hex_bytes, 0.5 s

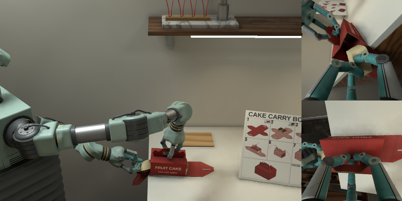R 82 1016 1367, -16 98 10, 81 19 -55, 10, tips 0 -13 147, 12 7 147, -11 6 146. L -45 1054 1359, 93 35 12, -6 47 -88, 22, tips 0 15 134, -17 10 108, -19 -13 146. Base. Camera 1102, 0 48 88, 100 0 0

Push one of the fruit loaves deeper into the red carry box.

80D81A7F8800800800E7B8008008007F08057FC7F480180F86B7C585377B6EF836D4F8007F77F2800800800800800800800800800
